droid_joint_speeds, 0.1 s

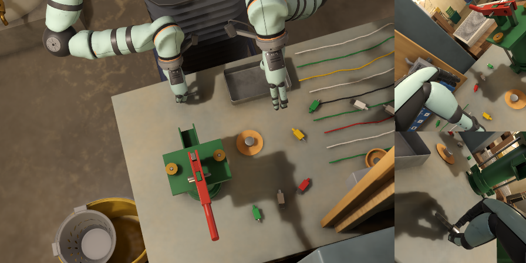R joints 36 39 -57 123 47 -117 108, 413 -138 24, 0 -13 -99, 100 -1 0, 4, tips 13 28 104, 13 51 105, 5 38 53. L joints 63 14 -18 101 78 -151 100, 557 69 267, 0 0 -100, -100 0 0, 81, tips 13 10 103, 18 -89 104, 3 -90 105. Torso joints 246. Base. Camera 970 -117 1303, -33 0 -94, 26 96 -9

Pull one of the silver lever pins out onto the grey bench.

[-0.04, 0.01, -0.04, -0.04, -0.11, 0.11, -0.04, 1.00, -0.010, -0.070, 0.020, -0.010, 0.070, 0.020, 0.000, 0.000, 0.000, 0.00, 0.00, 0.00, 0.01, 0.00, -0.01, 0.01, 0.00, 0.000, 0.000, 0.000, 0.000, 0.000, 0.000, 0.000, 0.000, 0.000, 0.000, 0.000, 0.000, 0.00]
